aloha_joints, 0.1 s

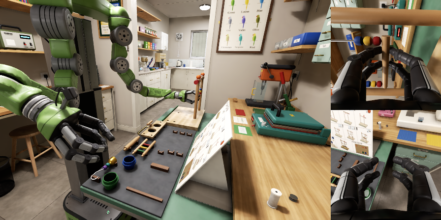R joints 54 -21 48 90 90 -114 68, 471 -400 249, 77 28 -57, 34 -94 0, 30, tips 18 -23 147, 18 23 146, -18 22 146, -18 -22 147. L joints 57 -8 30 56 115 -65 -86, 531 516 174, 100 4 -1, -1 0 -100, 9, tips 18 12 146, 18 -13 146, -18 -13 145, -18 12 146. Torso joints 737. Base. Camera 737 -637 462, -36 87 -33, 92 39 3
[0.997, -0.137, 0.532, 0.979, 2.012, -1.137, -1.501, 0.07, 0.018, 0.012, 0.146, 0.018, -0.013, 0.146, -0.018, -0.013, 0.145, -0.018, 0.012, 0.146, 0.947, -0.373, 0.843, 1.565, 1.570, -1.995, 1.191, 0.23, 0.018, -0.023, 0.147, 0.018, 0.023, 0.146, -0.018, 0.022, 0.146, -0.018, -0.022, 0.147, 0.737, 0.000, 0.000, 0.000]

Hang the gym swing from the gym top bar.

[0.997, -0.125, 0.516, 0.967, 2.023, -1.139, -1.519, 0.00, 0.018, -0.003, 0.139, 0.018, 0.008, 0.135, -0.018, 0.007, 0.136, -0.018, -0.009, 0.135, 0.947, -0.373, 0.844, 1.565, 1.570, -1.995, 1.191, 0.24, 0.018, -0.023, 0.147, 0.018, 0.023, 0.146, -0.018, 0.023, 0.146, -0.018, -0.022, 0.146, 0.737, 0.000, 0.000, 0.000]
